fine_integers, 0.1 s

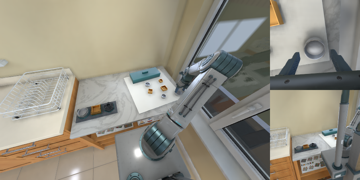R 408 -426 69, 0 -1 -100, 0 -100 1, 71. Base. Head -15 51. Camera -2 130 736, 61 -17 -77, -26 -96 0
40767,-42552,6947,31336,20,-11,7098,0,0,0,-2671,8825

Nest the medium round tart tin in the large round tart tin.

40724,-42641,6803,31307,24,2,7098,1,1,3,-2657,8818
